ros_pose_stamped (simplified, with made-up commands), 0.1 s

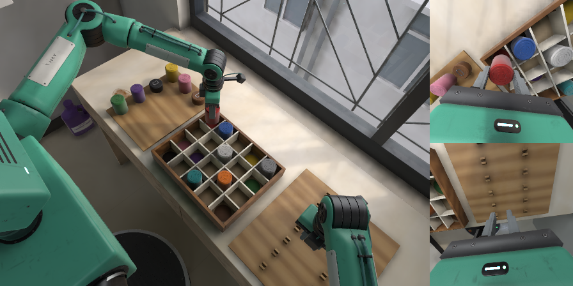R 503 -382 189, 0 0 -100, 1 -100 0, 25. L 649 138 120, 0 0 -100, -71 -70 0, 52. Base. Camera 191 -337 935, 38 38 -85, 73 -68 2
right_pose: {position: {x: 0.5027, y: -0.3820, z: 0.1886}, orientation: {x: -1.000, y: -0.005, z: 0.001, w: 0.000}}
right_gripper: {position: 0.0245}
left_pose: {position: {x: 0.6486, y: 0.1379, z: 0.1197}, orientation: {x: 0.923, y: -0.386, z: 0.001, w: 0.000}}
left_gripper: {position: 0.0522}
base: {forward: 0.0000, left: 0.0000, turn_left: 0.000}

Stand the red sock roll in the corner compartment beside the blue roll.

right_pose: {position: {x: 0.5026, y: -0.3819, z: 0.1887}, orientation: {x: -1.000, y: -0.005, z: 0.001, w: 0.000}}
left_pose: {position: {x: 0.6490, y: 0.1380, z: 0.0929}, orientation: {x: 0.922, y: -0.386, z: 0.001, w: 0.000}}
left_gripper: {position: 0.0424}
